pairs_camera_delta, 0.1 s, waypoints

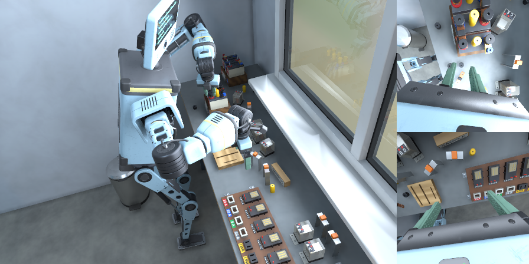R 180 98 1242, 15 74 66, 22 62 -75, 110. L 63 -205 1624, 13 55 83, 97 8 -21, 31. Base. Camera 1113, -15 -74 -65

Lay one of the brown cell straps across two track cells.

R: position x=+0 y=+0 z=+0 rotation rx=-0.5 ry=+0.2 rz=-0.1 | L: position x=-4 y=+94 z=-15 rotation rx=-1.7 ry=+7.9 rz=+4.7 | base forward=+0 left=+0 turn_left=+0.0
